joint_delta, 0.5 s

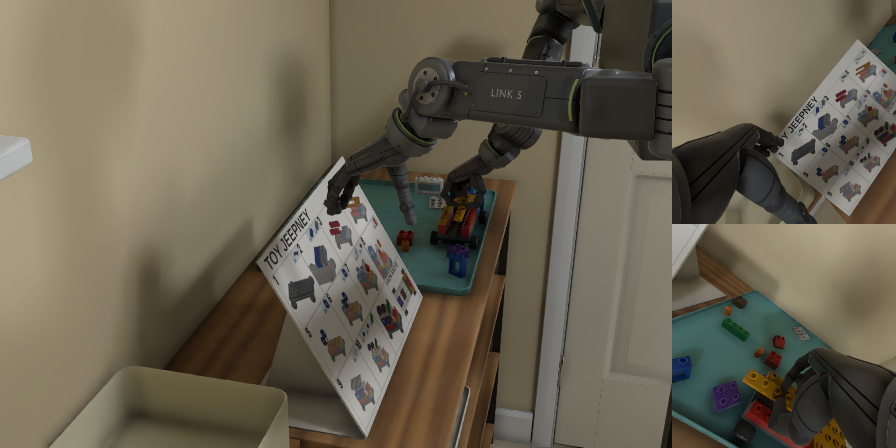R joints 63 84 -124 129 -10 -52 117, 317 -336 867, 3 7 -100, 96 -30 0, 5, tips 14 26 90, 16 50 91, 5 38 52, -9 35 47, -18 35 43. L joints 119 73 -121 121 78 -49 28, 482 258 1119, 0 0 -100, -91 42 0, 81, tips 13 10 103, 18 -89 104, 3 -90 105, -11 -90 102, -24 -88 86. Torso joints 831. Base. Camera 465 1296 1570, 6 -91 -41, -100 -6 -1

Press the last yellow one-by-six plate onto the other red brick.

R457533500448407594539495t500504498i500496498m500500501r500500500l500500500 L500500500500499499500500 B500500500
